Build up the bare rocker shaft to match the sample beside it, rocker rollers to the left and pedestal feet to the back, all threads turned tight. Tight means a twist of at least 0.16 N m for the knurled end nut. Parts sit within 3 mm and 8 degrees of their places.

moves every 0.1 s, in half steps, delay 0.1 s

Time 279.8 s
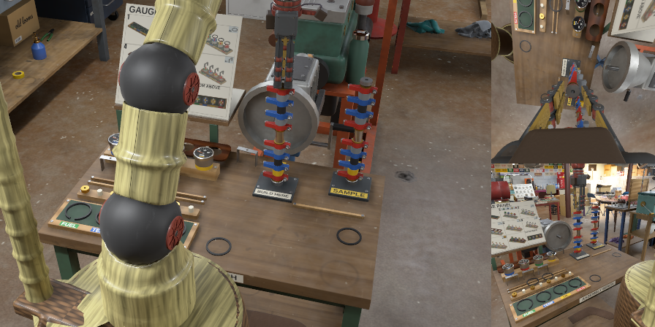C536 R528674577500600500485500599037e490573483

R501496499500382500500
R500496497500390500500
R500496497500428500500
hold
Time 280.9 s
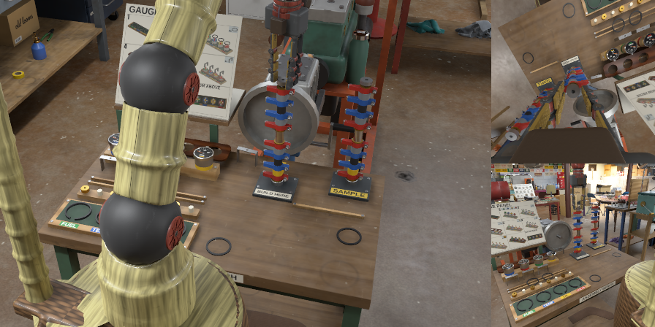C536 R528674577500600500416500554037e490573483

R501496496500512500500
R501496496500530500500
R500498497500558500500
R501498499503584500500
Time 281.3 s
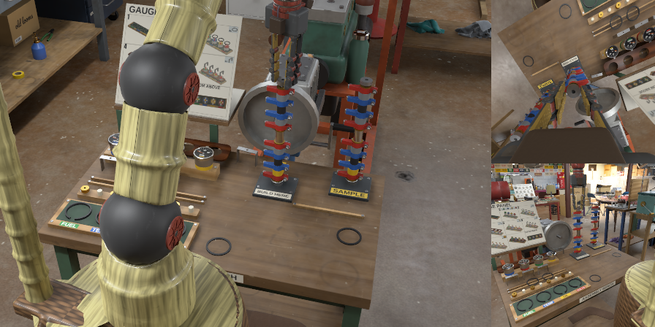C536 R527674577500600499426500567028e490573483

R503498497503602500500
R503498497500608500500
R503498497499610501500
R501498496500608500500
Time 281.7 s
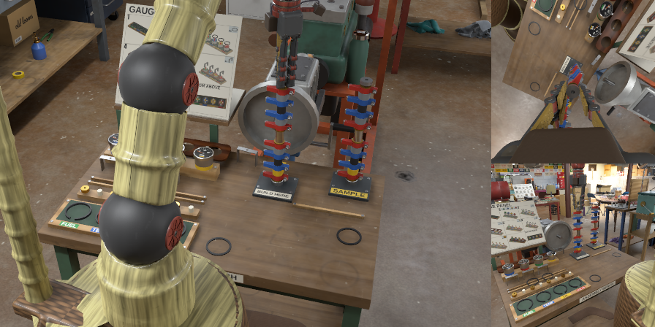C536 R527674577500600500488500599027e490573483

R503498494500608500500
R503498494500610500500
R503498494501610501500
R501498496500594500500
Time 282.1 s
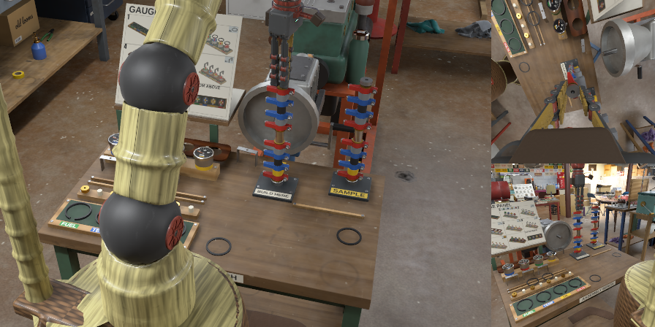C536 R528674577500600500561500579027e490573483

R500498494500566500500
R500498494500546500500
R500498494500538500500
R500498494500536500500
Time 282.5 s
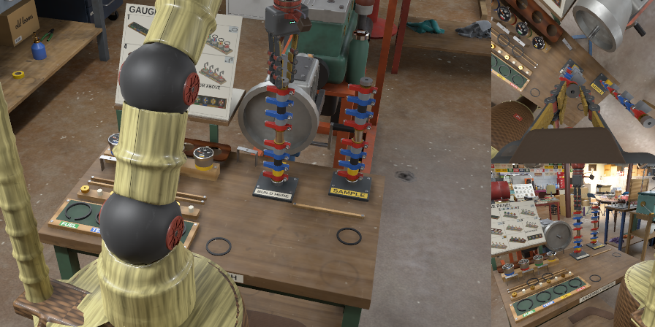C536 R528674577500600500590500543027e490572483

R500498494500534500500
R500498494500550500500
R500498494499578501500
R500498494499600501500
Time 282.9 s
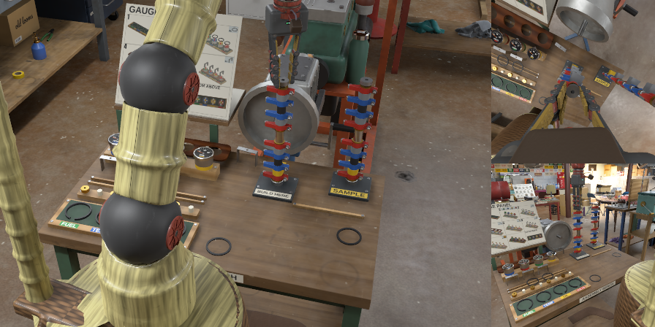C536 R528674577500600500599500512027e490573483

R500498494500608500500
R499498496501610501500
R499498496501610501500
R499498496501594501500
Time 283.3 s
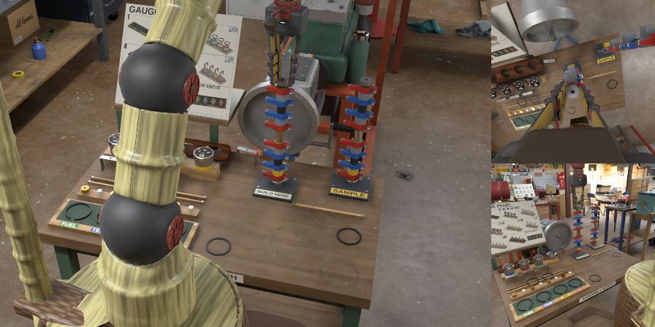C536 R528674577500600500579500439027e490572483

R499498496500566500500
R500498497500546500500
R500498497501538501500
R500498497501536501500
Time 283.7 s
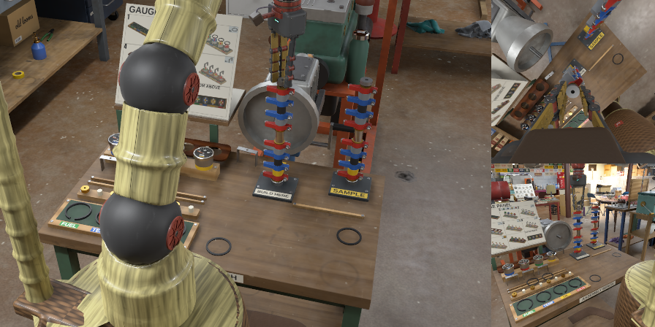C536 R528674577500600500544500410027e490572483

R500498497500536500500
R500498497500538500500
R500496497501544501500
R500496497501540501500
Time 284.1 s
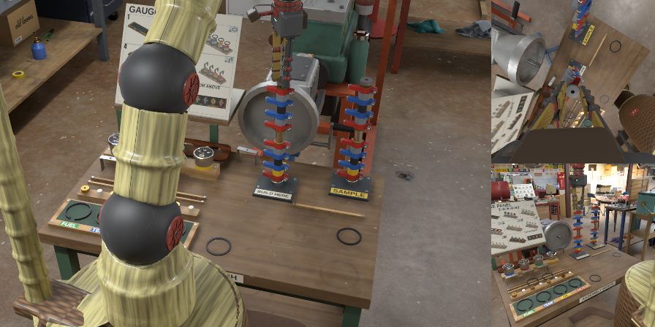C536 R528674577500600500518500402027e490572483

R500496497500530500500
R499496499500520500500
R500496497500518500500
R500496497501516501500
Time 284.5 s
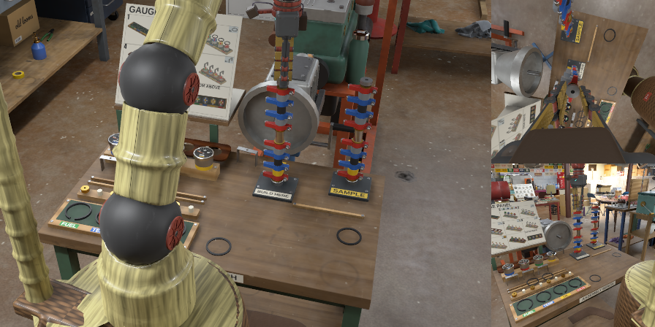C536 R528674577500600500498500400027e490573483

R500496497501516501500
R500496497500524500500
R500496497500538500500
R500496497500540500500
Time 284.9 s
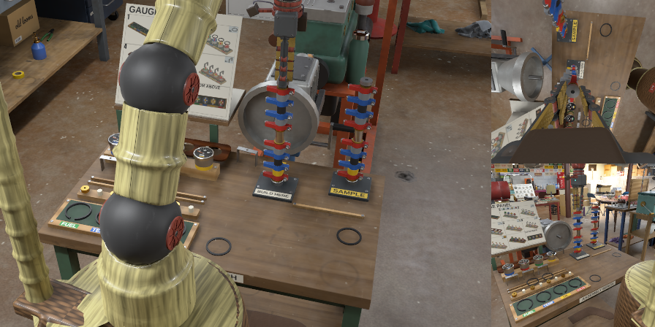C536 R528674577500600500482500402027e490573483

R500496497500494500500
hold
hold
hold
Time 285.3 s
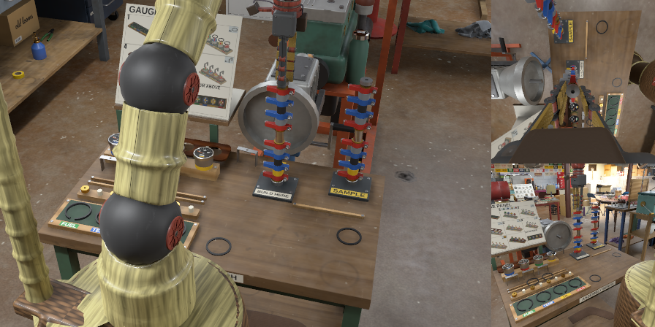C536 R528674577500600500480500402027e490573483

hold
R500498497500500500490
hold
hold
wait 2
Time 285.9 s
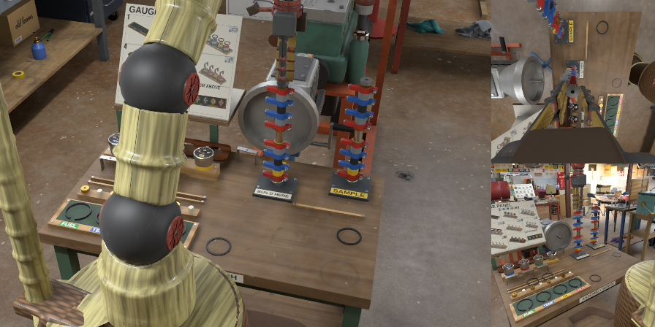C536 R528674577500600499480500402027e490573483

R500498497501514501500
R500498497501532501500
R500496497500542500500
R500496497500544500500
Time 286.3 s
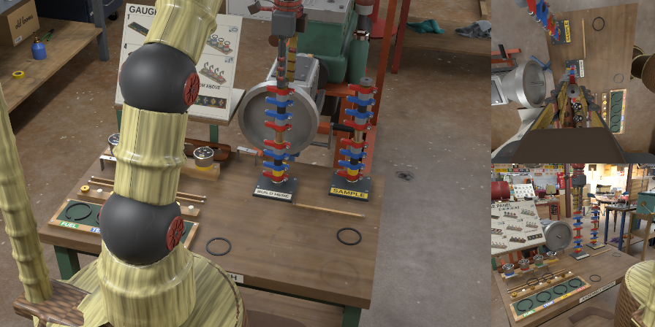C536 R528674577500600499463500407027e490573483

R500496497500544500500
R500496497501542499500
R501496496501528499500
hold
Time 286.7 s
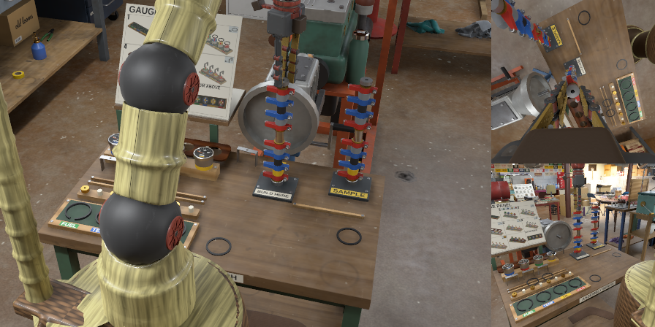C536 R527674577501600500440500420027e490573483

hold
R503496497500512500500
R503496497500522500500
R501496496500520500500
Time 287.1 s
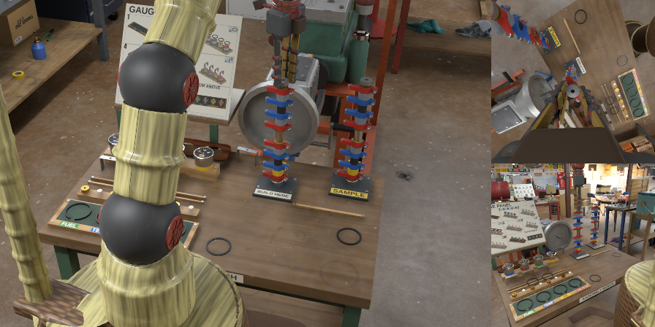C536 R527674577500600499434500425027e490573483

hold
R503496494
hold
R503496494500504500500
R503496494500518500500
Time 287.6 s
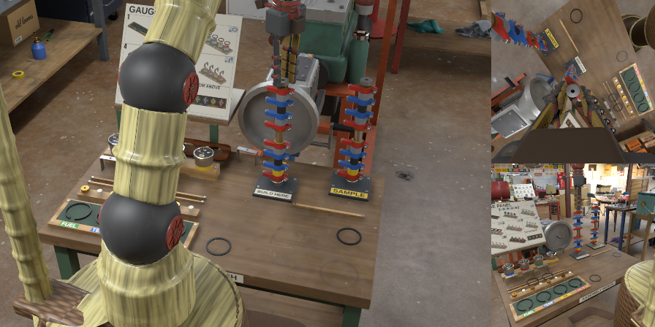C536 R527674577500600500431500427027e490572483

R503496494500530500500
R503496494500526500500
hold
hold
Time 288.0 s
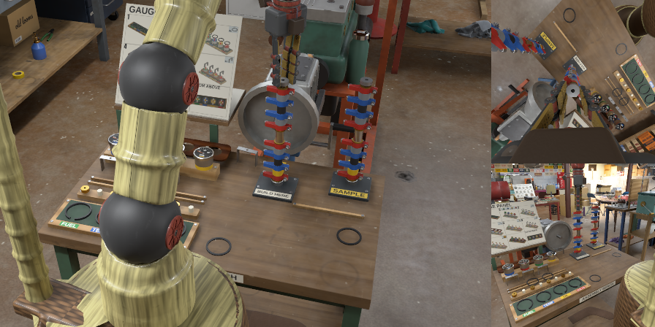C536 R527674577500600500421500438027e490572483

hold
R501496496500500500500
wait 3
R500498497
hold
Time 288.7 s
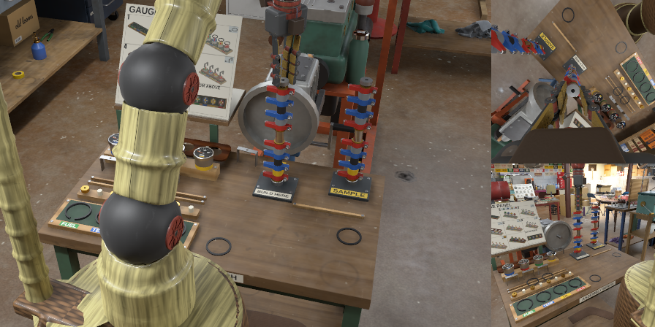C536 R527674577500600500421500439026e490573483

hold
hold
R500498497500500500519
hold
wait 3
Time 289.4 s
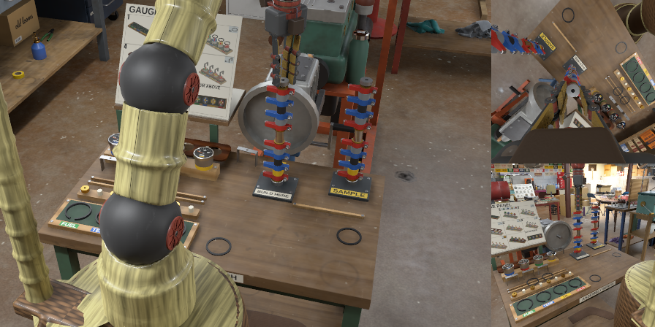C536 R527674577500600500421500438029e490573483

R501496496
hold
hold
R501494496
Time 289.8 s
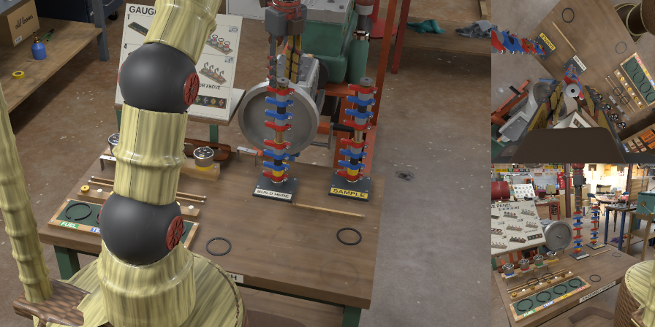C536 R527674577500600500421500438046e490573483

R501484496
R503470492
R502454487
R499446476
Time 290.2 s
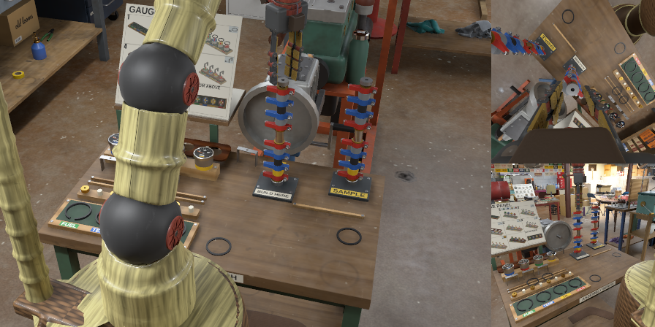C536 R527670576500600500421500438046e490571481

R492446455
R485456433
R480466416
R480476411
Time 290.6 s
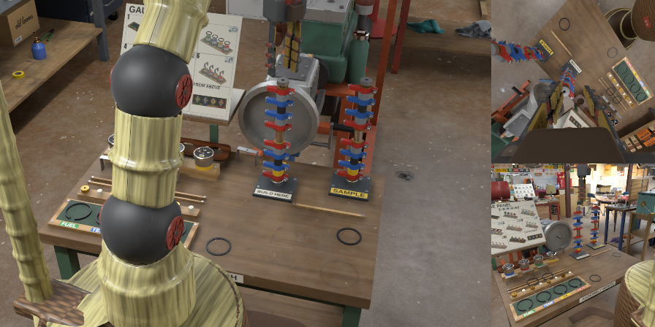C536 R524661564500600501421501439046e485563469

R484486421497500500500
R488494439
R492498460
R497498475
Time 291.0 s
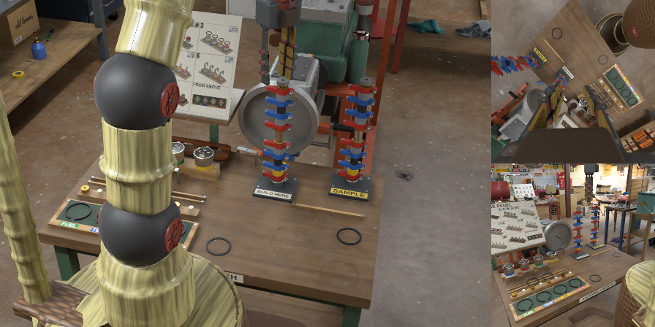C536 R521659551500600500421500438046e482558459

R500498486
hold
hold
R500496497
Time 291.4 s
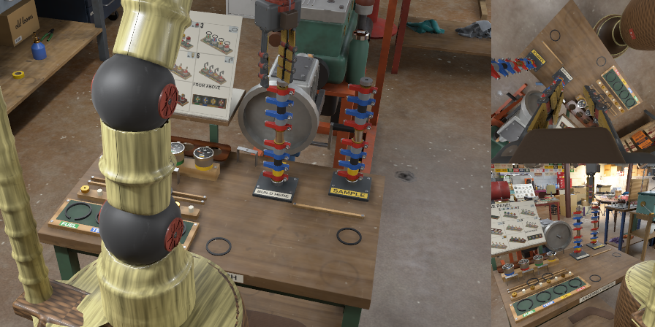C536 R521659550500600500421500439046e481558458

hold
R500496497
hold
hold
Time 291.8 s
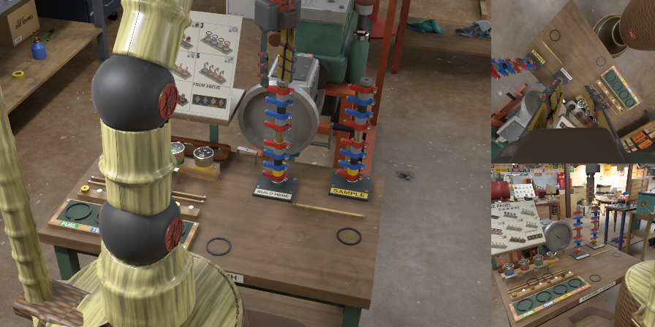C536 R521659550500600499421500439046e481558458

hold
hold
hold
hold
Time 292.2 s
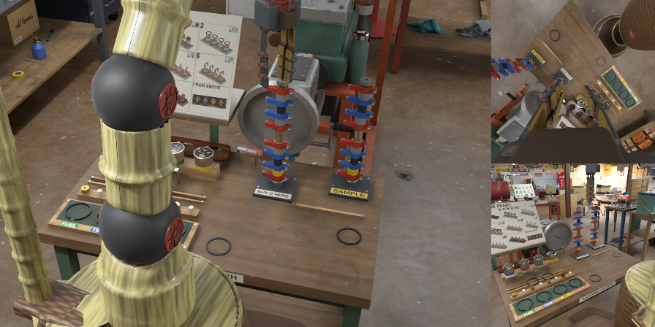C536 R521659550500600499421500438046e481558458

done
